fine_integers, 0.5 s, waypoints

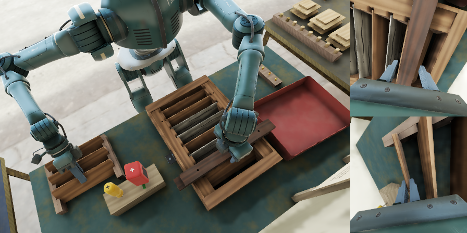R 374 -482 48, 62 0 -78, -78 1 -62, 7. L 575 -19 98, -1 0 -100, 100 0 -1, 56. Base. Camera 708 -236 743, -46 19 -87, 51 86 -8
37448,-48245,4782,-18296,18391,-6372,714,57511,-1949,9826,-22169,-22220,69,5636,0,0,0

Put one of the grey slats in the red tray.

37455,-48237,4791,-18297,18383,-6369,37,56398,-2013,12120,-22449,-22502,-652,1936,-2,-14,0
